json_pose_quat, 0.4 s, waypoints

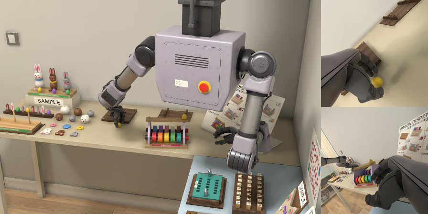R 280 -3 946, -31 86 -40, 89 41 20, 36, tips 15 21 124, 23 73 126, 5 72 125, -11 40 66, -27 38 59. L 445 630 823, 1 0 -100, -100 -5 -1, 37, tips 15 -21 124, 23 -73 126, 5 -73 126, -11 -40 66, -27 -38 59. Base. Camera -1366 -480 1849, 83 39 -40, 42 -91 0
{"right": {"position": [0.280, -0.003, 0.946], "rotation": [0.411, -0.403, -0.732, -0.364], "gripper": 0.036, "thumb": [0.015, 0.021, 0.124], "index": [0.023, 0.073, 0.126], "middle": [0.005, 0.072, 0.125], "ring": [-0.011, 0.040, 0.066], "little": [-0.027, 0.038, 0.059]}, "left": {"position": [0.445, 0.630, 0.823], "rotation": [0.002, -0.723, 0.691, -0.002], "gripper": 0.037, "thumb": [0.015, -0.021, 0.124], "index": [0.023, -0.073, 0.126], "middle": [0.005, -0.073, 0.126], "ring": [-0.011, -0.040, 0.066], "little": [-0.027, -0.038, 0.059]}, "base": [0.000, 0.000, 0.000]}

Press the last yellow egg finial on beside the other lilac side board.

{"right": {"index": [0.023, 0.073, 0.125]}, "left": {"rotation": [0.002, -0.723, 0.691, -0.001], "gripper": 0.027, "thumb": [0.015, -0.025, 0.125], "index": [0.022, -0.067, 0.126], "middle": [0.005, -0.067, 0.126]}}
